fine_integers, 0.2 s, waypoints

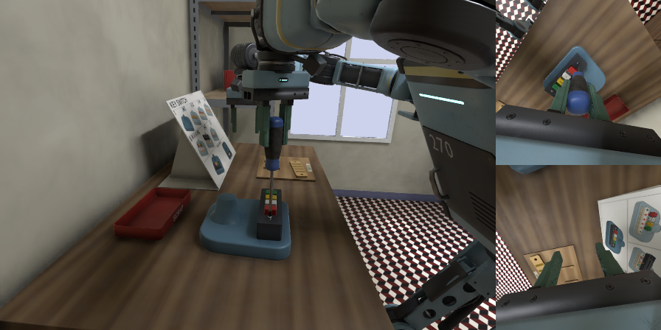R 574 -257 184, -1 0 -100, 100 1 -1, 58. L 488 95 237, -1 0 -100, 86 51 -1, 29. Base. Camera 487 644 364, 8 -95 -31, -100 -9 2
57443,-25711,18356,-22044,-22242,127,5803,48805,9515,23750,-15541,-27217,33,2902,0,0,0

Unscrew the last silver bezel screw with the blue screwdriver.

57513,-25704,18272,-22039,-22238,135,5803,48805,9519,23450,-8497,-30175,61,0,7,10,0
